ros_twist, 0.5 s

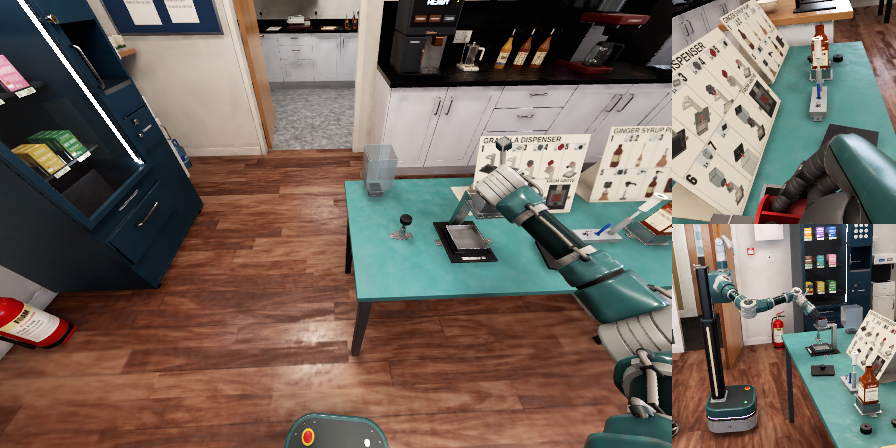R 686 -423 220, 69 0 -72, -1 -100 -1, 1, tips 16 36 125, 16 59 125, 6 44 65, -10 42 57, -22 41 52. Base. Camera 134 1 643, 69 5 -73, 7 -100 0

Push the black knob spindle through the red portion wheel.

twist: {linear: {x: -0.008, y: 0.001, z: 0.014}, angular: {x: 0.00, y: 0.00, z: 0.00}}
gripper: {position: 0.004}
thumb: {thumb_x: 0.000, thumb_y: 0.000, thumb_z: 0.000}
index: {index_x: 0.000, index_y: 0.000, index_z: 0.000}
middle: {middle_x: 0.000, middle_y: 0.000, middle_z: 0.013}
ring: {ring_x: 0.000, ring_y: -0.003, ring_z: 0.011}
little: {little_x: 0.001, little_y: -0.001, little_z: 0.009}
cmd_vel: {linear: {x: 0.000, y: 0.000}, angular: {z: 0.000}}
